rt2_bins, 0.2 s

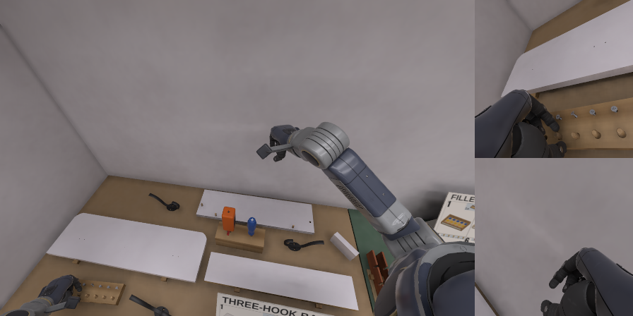R 519 -213 1285, 26 0 -97, 97 0 26, 9, tips 15 30 125, 15 64 125, 6 44 74, -10 40 66, -21 40 59. L 368 483 897, 0 0 -100, -99 -16 0, 7, tips 15 -31 125, 16 -62 126, 6 -43 74, -10 -40 66, -22 -39 60. Base. Camera 113 -16 1707, 69 -14 -71, -20 -98 0

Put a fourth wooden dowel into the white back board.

0 128 128 128 128 128 128 230 128 128 128 128 128 128 128 128 128 128 128 128 128 128 128 128 128 128 128 128 128 238 128 126 128 128 130 128 128 128 128 128 128 128 128 128 128 128 128 128
